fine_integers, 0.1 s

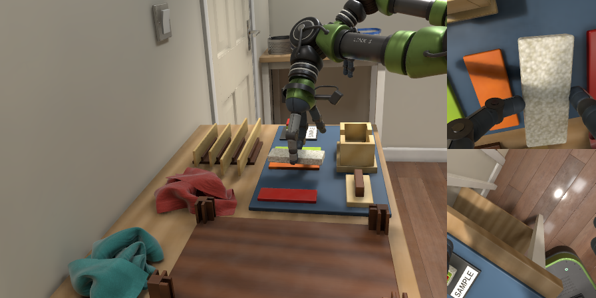R 633 -217 137, 24 2 -97, -47 -87 -13, 126, tips 0 -75 146, 12 74 147, -12 74 147. L 494 212 71, -4 5 -100, -14 99 6, 90, tips 0 53 148, 12 -105 127, -12 -3 142. Base. Camera 81 967 427, 60 -71 -37, -78 -62 -9
63273,-21675,13721,-29471,7573,-3454,12610,0,-7484,14560,1151,7361,14675,-1152,7361,14675,49365,21193,7128,2147,-30950,-846,8977,0,5308,14750,1151,-10452,12738,-1152,-307,14216,0,0,0

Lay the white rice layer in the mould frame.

63257,-21686,13728,-29467,7572,-3474,12610,0,-7483,14560,1152,7360,14675,-1151,7360,14675,47291,18730,10175,-2322,-31009,-927,7512,0,4740,14804,1152,-10566,12621,-1152,286,13943,-29,15,0
